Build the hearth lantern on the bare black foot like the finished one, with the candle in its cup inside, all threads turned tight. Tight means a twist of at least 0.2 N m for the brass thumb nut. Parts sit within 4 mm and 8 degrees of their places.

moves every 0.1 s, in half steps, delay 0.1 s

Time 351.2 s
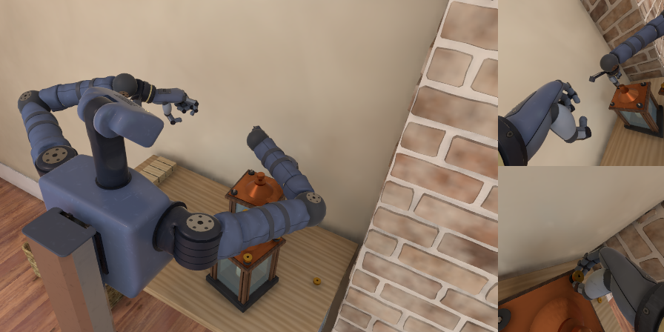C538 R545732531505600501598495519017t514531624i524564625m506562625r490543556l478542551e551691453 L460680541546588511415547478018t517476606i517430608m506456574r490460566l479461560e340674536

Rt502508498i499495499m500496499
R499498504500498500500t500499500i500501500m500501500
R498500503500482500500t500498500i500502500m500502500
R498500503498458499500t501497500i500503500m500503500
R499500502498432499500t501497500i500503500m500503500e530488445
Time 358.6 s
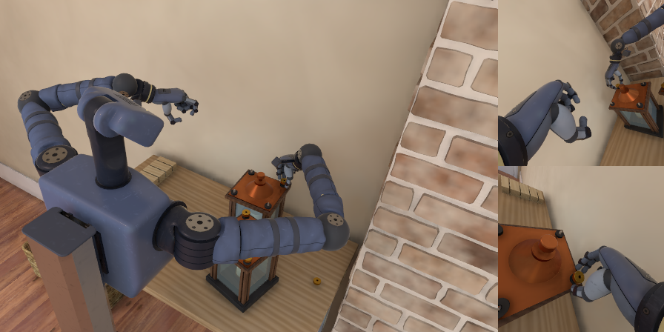C538 R546732532498600504463495593033t515523625i524571626m506571625r490541565l478540559e562687429 L460680541546588511415547478018t517476606i517430608m506456574r490460566l479461560e340674536

R500500503500412500500r500499501l501499501
R500502503500404500500
R500498503501404498500
R499498502501420498500
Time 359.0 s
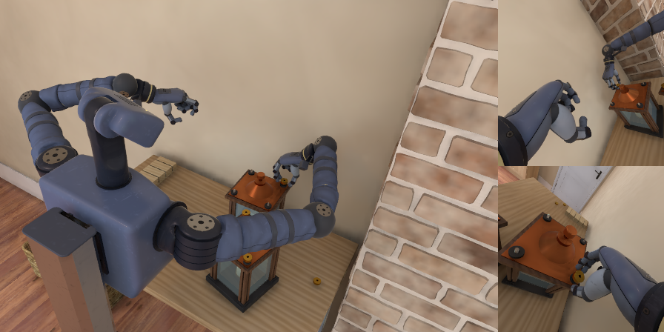C538 R546732532495600503413494549033t515523625i524571626m506571625r490540566l479539560e556692444 L460680541546588511415547478018t517476606i517430608m506456574r490460566l479461560e340674536

R498498499498442499500
R500498497498470499500
R501500498
hold
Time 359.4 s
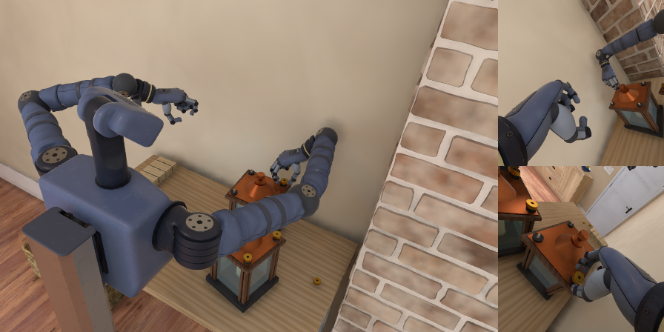C538 R546732532494600501401494515033t515523625i524571626m506571625r490540566l479539560e548690459 L459680541546588511415547478018t517476606i517430608m506456574r490460566l479461560e340674536

hold
hold
Rt500504500i500496500m500498500
R500500500500502500500t500507500i500494500m500495500
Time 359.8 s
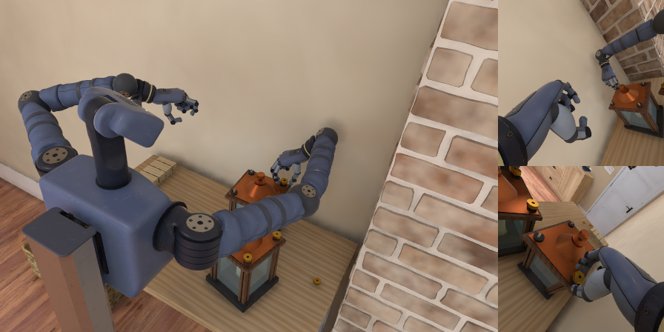C538 R546732532495600501401495515031t515524625i524570626m506570625r490540566l479539560e548690459 L460680541546588511415547478018t517476606i517430608m506456574r490460566l479461560e340674536

R500500500500504500500i500494500
R500500500500508500500t500505500i500495500m500495500
R500500500500526500500t500502499i499498499m500499500e523500465
R500500500500548500500t501510497i499495498m500497499r500500499l500501499
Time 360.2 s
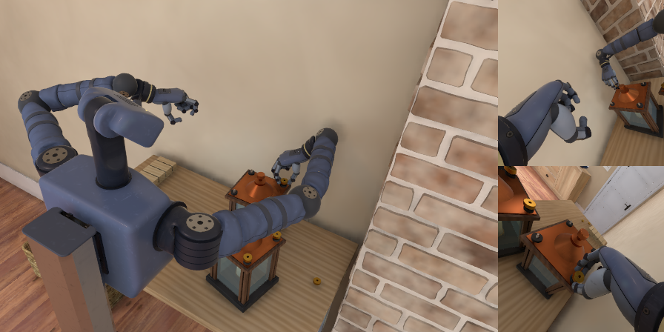C538 R546732532495600501402495521022t515528625i524565626m506565625r490540566l479539560e548690458 L460680541546588511415547478018t517476606i517430608m506456574r490460566l479461560e340674536

R500500497500574500500t502517494i498492497m500495497r500500497l500500497
R500500497500592500500l501500497
R498498496502594501500t504514496r500500497l501500497
R495498496503592500500t505518494i498489497m500494498r500500497l501501497e529484417
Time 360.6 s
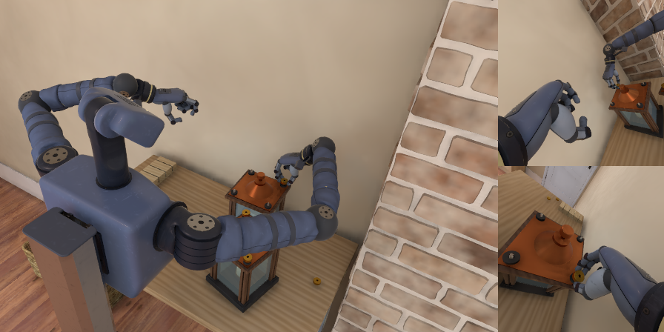C538 R546733532497600503436496577018t513531624i524565625m506563624r490540563l479539557e559692436 L460680541546588511415547478018t517476606i517430608m506456574r490460566l479461560e340674536

R494498498503586500500t506522492i498486496m500491497
R493498500502580501500t506526490i498485495m499490496r500500497l500500498
R494498501502576501500t507526490i498485495r500500497l500500498
R494498501500578500500t507524491i498486495m500491496l500500498
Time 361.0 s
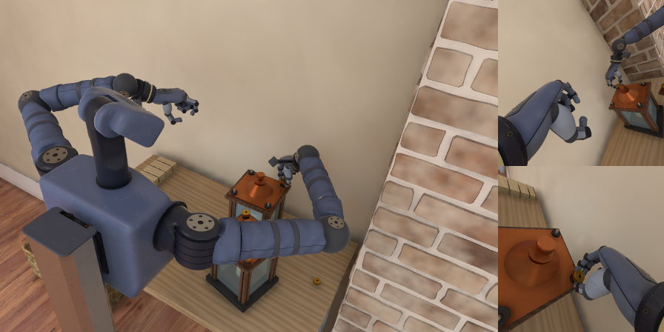C538 R546733532500600505492495600016t512532624i524564625m505562624r490540559l479540554e562687427 L460680541546588511415547478018t517476606i517430608m506456574r490460566l479461560e340674536

R494498501500580500500t508522492i498487496m500493497r500501498l500501498
R493498502498584499500t508519493i498489496m500494497
R493498502498592499500t508518495i498489497m500494498r500501499l500501499
R495498504500600500500t508516495i498490497m500494498r499501499l500501499
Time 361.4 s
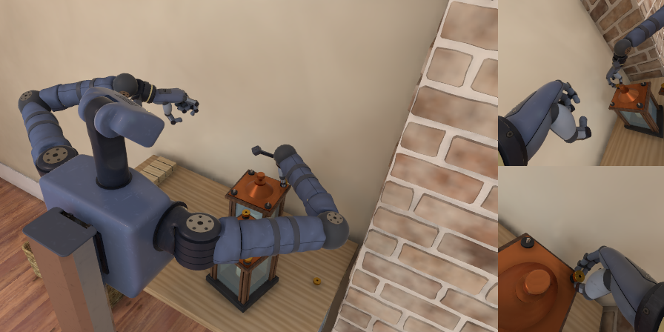C538 R546733531502600504545495589017t512532624i524564625m506563624r490541558l479541552e561687430 L460680541546588511415547478018t517476606i517430608m506456574r490460566l479461560e340674536

R495498506500604500500
R495498506498596499500t507515495m500495498r500501499l500501499
R495498506497580498500t507515496i498490497m500496498r500501499
R496498505497556498500t507514496e470498555
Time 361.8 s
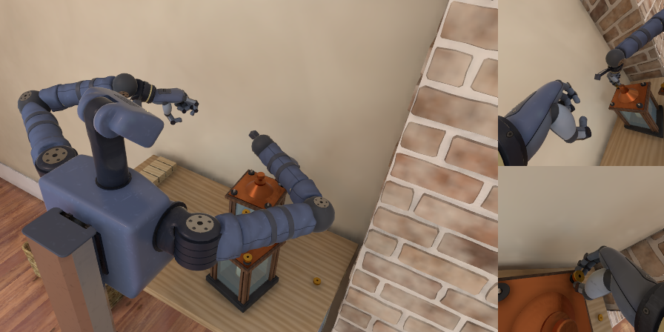C538 R545733531504600503593496537017t513531624i524564625m506563624r490542557l478542551e555689446 L460680541546588511415547478018t517476606i517430608m506456574r490460566l479461560e340674536

R496496505498528499500t507515495m500495498r500501499
hold
R498498503t507517495i499489497
Rt507518494i499488496m500494497
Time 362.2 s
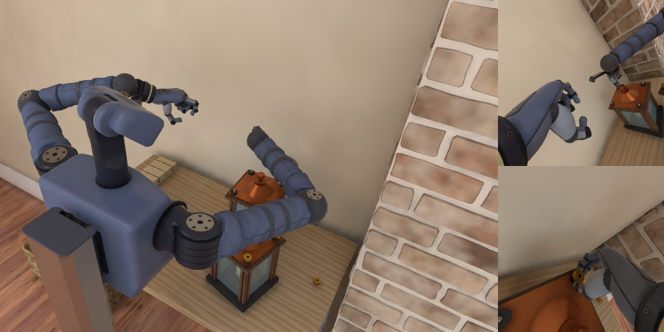C538 R545733531505600501598495519017t514531624i524565625m506563624r490543556l478542551e552689453 L460680541546588511415547478018t517476606i517430608m506456574r490460566l479461560e340674536

Rt504510497i499493498m500497498
Rt500501500i499499500m500499500
R498496506498486499500t500499500i499502500m500502500
R498498503498464499500t500497500i500503500m500503500
R499498502500438500500t501497500i500504500m500504500
R501500498500416500500t501494500i500504500m500505500r500499502l500499501
